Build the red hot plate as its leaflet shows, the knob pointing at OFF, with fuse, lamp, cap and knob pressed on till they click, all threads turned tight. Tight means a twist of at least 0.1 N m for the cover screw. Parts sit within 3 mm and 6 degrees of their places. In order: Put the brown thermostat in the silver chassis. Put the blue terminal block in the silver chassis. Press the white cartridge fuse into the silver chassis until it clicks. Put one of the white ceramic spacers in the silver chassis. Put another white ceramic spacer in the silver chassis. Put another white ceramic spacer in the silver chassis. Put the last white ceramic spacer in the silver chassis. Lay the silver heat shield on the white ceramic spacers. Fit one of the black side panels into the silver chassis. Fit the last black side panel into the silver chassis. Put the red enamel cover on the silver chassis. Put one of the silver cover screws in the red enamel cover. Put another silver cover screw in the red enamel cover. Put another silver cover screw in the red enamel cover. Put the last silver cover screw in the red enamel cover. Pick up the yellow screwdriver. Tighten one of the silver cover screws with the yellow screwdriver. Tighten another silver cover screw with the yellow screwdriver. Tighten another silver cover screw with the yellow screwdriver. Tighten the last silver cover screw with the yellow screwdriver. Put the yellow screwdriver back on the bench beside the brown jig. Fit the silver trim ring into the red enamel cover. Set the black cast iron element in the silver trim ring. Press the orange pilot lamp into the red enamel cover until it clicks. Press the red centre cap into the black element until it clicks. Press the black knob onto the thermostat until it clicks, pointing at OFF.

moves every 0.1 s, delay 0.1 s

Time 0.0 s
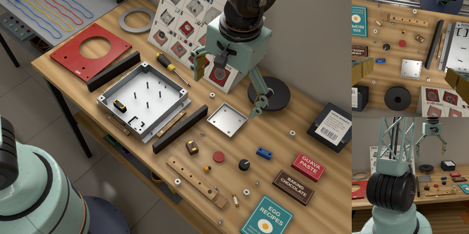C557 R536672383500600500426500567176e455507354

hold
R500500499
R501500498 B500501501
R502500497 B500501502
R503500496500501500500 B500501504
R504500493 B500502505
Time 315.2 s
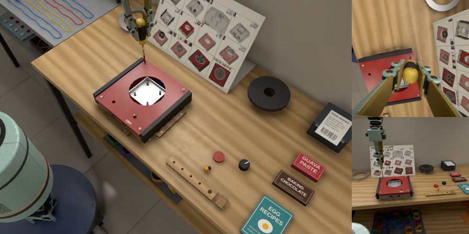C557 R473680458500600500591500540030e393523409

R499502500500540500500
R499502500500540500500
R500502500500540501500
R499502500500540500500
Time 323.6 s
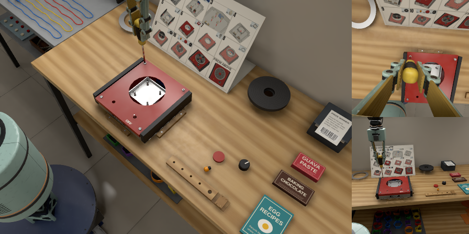C557 R473680458500600500568500427030e393523409

R500498500
R500496499500498500500
R500496499500484500500
R500498500500468500500
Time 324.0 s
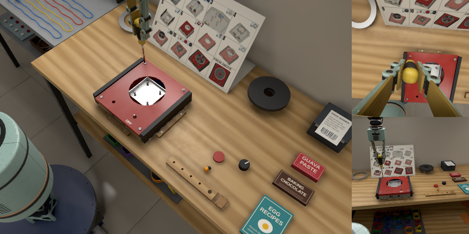C557 R473680458500600500568500427030e393523409

R500499500500461501500
R500499500500460500500
R501500500500461500500
R500500500500462500500
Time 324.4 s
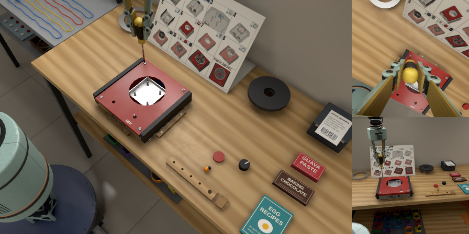C557 R473679458500600500597500474030e393523409

R501500500500461500500
R500499500500461500500
R500500500500461500500
R500500500500461500500
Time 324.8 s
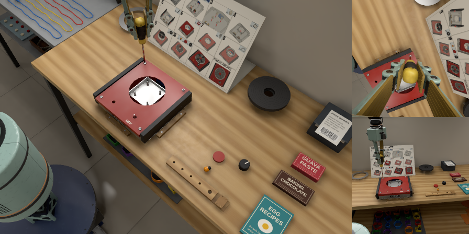C557 R473679458500600500596500526030e393523409

R500500501500461500500
R500500500500461500500
R500500500500461500500
R500499500500461500500
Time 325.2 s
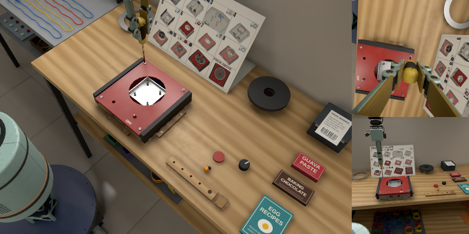C557 R473679458500600500564500577030e393523409

R500499501500461500500
R500500500500461500500
R501500500500460500500
R500500500500461500500
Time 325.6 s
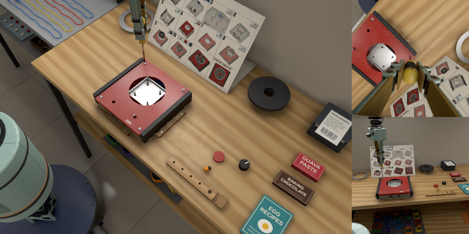C557 R473679458500600500509500600030e393523409

R500500501500461500500
R500500501500461500500
R500500500500461500500
R500501500500468500500
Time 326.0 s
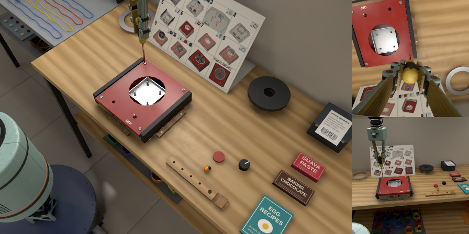C557 R473679458500600500451500587030e393523409

R500504500500484499500
R500506500500504500500
R500503500500524500500
R500502499500536500500
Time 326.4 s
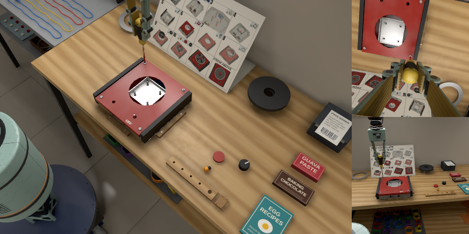C557 R473680458500600500423500564030e394523409

R500502499500540500500
R500502499500541500500
R500502500499541500500
R500502500499527500500
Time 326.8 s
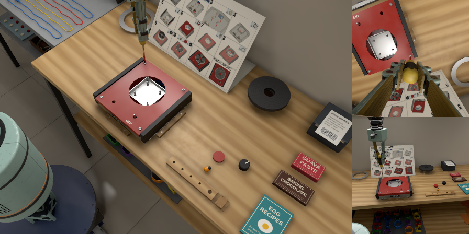C557 R473680458500600501474499597030e394523409

R500502500500510500500
R500502499
hold
R499502500500502500500
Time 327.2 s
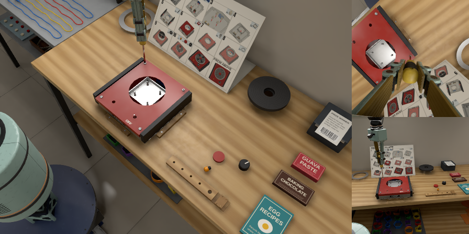C557 R473680458500600500498500600030e394523409

R499502500499513500500
R500502500500527500500
R500502499500535501500
R500502499500536501500
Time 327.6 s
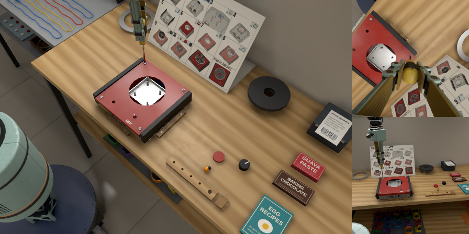C557 R473680458501600500518500598030e393523409

R499502500500525500500
R499502500
hold
hold
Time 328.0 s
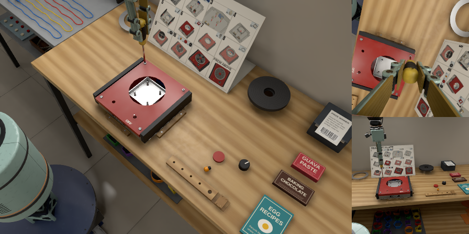C557 R473680458501600500552500586030e393523409

R500502499500516501500
R499502499500532500500
R499502500500536500500
R499502500500534500500
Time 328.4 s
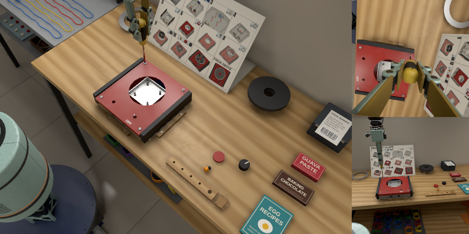C557 R473680458500600500565500576030e394523409

R500502500500522501500
hold
hold
hold
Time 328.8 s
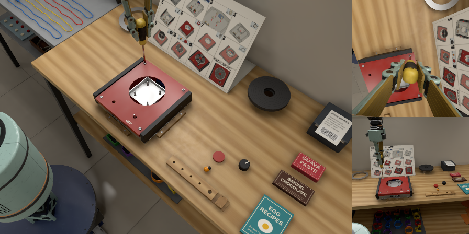C557 R473680458500600500589500546030e394523409

R499502500500516500500
R499502500500532500500
R499502500500538500500
R500502500500535501500
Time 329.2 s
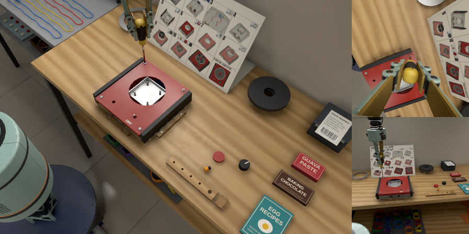C557 R473680458501600500597499525030e393523409

R500502499501522501500
R500502499
hold
hold
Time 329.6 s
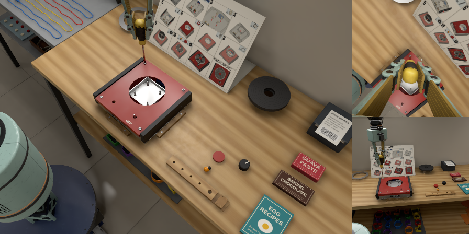C557 R473680458500600500600500493030e394523409

R500502500500498500500
R499501500500494500500
R500500500500495500500
R500497500
